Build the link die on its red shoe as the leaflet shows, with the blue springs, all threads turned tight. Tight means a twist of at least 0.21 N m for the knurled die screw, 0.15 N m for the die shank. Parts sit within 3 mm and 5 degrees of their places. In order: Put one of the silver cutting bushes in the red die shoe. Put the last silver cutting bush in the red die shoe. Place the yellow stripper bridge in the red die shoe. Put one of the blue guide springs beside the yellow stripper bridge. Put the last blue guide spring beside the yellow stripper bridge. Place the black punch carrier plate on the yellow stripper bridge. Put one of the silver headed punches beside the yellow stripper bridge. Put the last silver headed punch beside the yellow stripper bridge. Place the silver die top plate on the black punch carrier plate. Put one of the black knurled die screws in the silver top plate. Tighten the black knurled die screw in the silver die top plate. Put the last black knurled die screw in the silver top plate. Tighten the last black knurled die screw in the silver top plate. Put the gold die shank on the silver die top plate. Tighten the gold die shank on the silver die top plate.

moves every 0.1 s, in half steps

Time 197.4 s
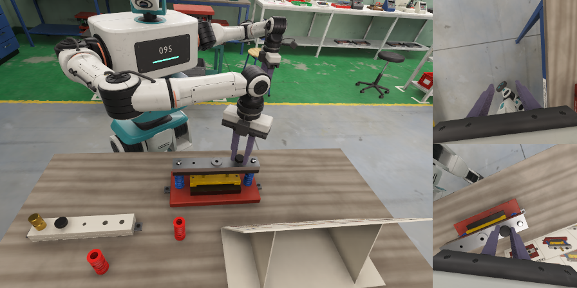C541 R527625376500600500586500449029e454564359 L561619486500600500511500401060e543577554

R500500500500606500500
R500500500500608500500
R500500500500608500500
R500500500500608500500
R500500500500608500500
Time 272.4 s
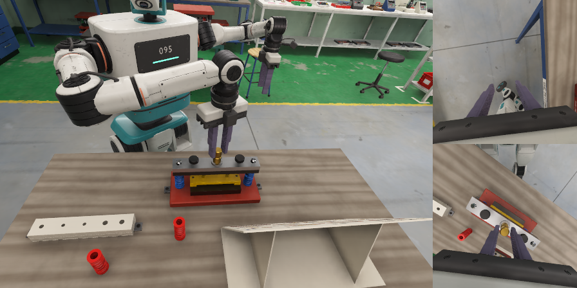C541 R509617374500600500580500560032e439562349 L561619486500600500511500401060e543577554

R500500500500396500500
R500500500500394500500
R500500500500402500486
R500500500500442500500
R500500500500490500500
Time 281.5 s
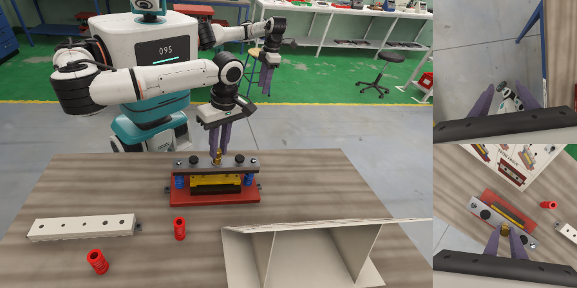C541 R509618374500600500411500454025e439556349 L561619486500600500511500401060e543577554

R500500500500610500500
R501500499500610500500
R501500499501612501500
R501500499500604500500
R501500499500566500500
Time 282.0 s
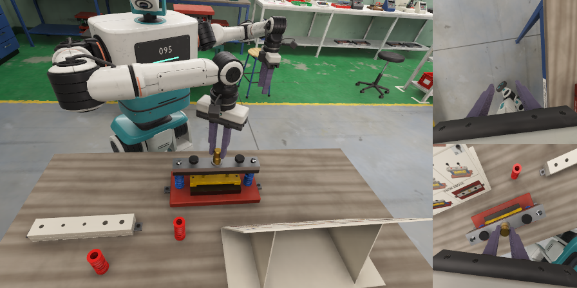C541 R509618374500600500413500550025e438554349 L561619486500600500511500401060e543577554

hold
hold
hold
R501500499500502500514
hold
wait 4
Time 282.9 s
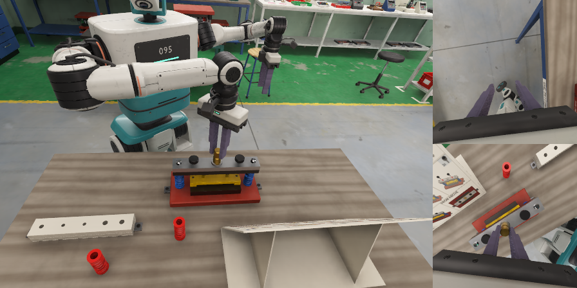C541 R509618374500600500419500558024e438554349 L561619486500600500511500401060e543577554

hold
R500500500
R499490501
R499474501
R497458500
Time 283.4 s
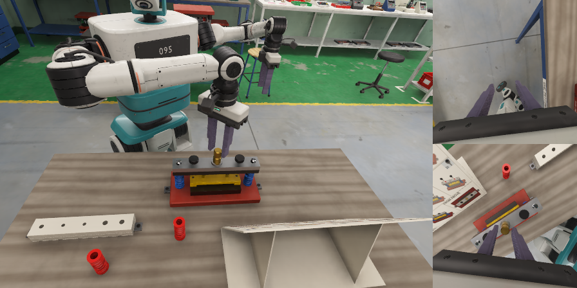C541 R509614374500600500419500559038e438552350 L561619486500600500511500401060e543577554

R493446498500498500500
R471446491500494500522
R440458484500488500500e446476481
R415472476500484500500
R404482473501482501500
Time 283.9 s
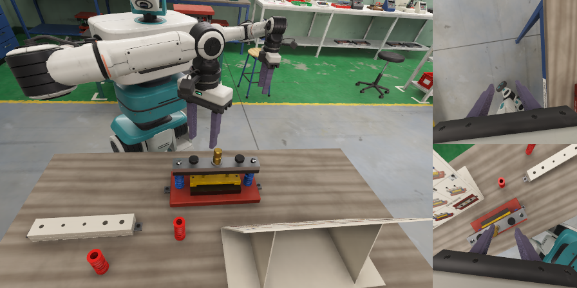C541 R497603371501600500415501552057e427546346 L561619486500600500511500401060e543577554

R400488471500480503500
R397494471500480503500
R398496473501480501500
R400494471501480501500
R415494476500482503500
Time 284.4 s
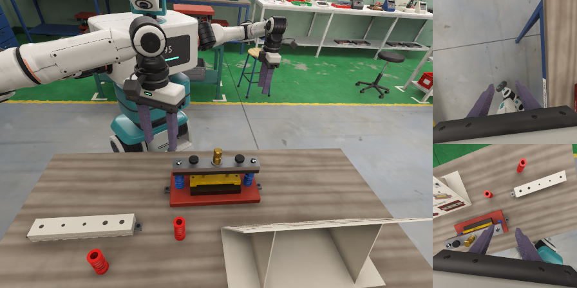C541 R467601362501600500406501534060e400550341 L561619486500600500511500401060e543577554

R440496484500488503500
R465498491500492503500
hold
R496500498500500500500
R500500500
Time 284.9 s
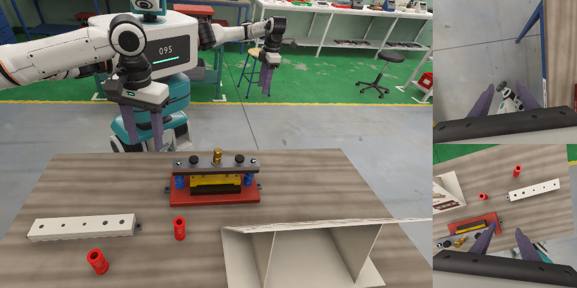C541 R461600361500600500404500529060e391552341 L561619486500600500511500401060e543577554

hold
hold
hold
hold
hold
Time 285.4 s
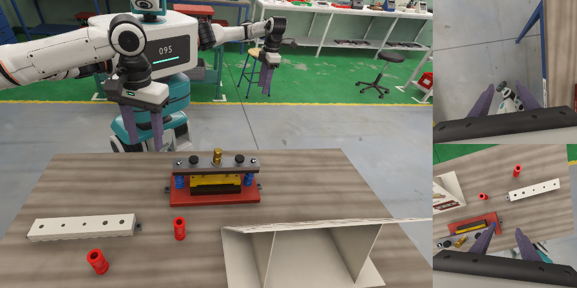C541 R461600361500600500405500530060e391552341 L561619486500600500511500401060e543577554

hold
hold
hold
hold
hold
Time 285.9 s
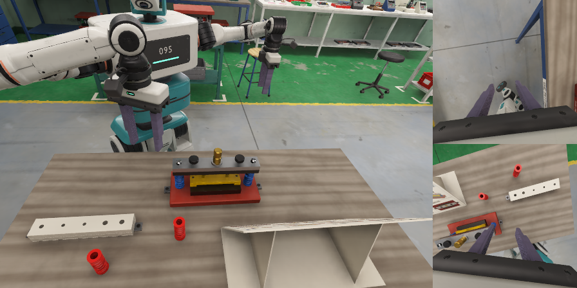C541 R461600361500600500405500530060e391552341 L561619486500600500511500401060e543577554

done
